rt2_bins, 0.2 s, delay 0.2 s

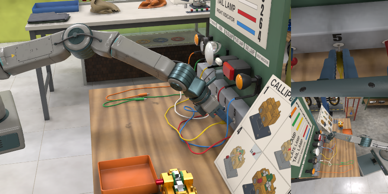R 789 -419 48, 66 -20 -73, -26 -97 3, 11. Camera 129 -1277 639, 36 83 -43, 91 -41 -3

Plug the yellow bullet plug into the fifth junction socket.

0 116 132 126 128 128 128 255
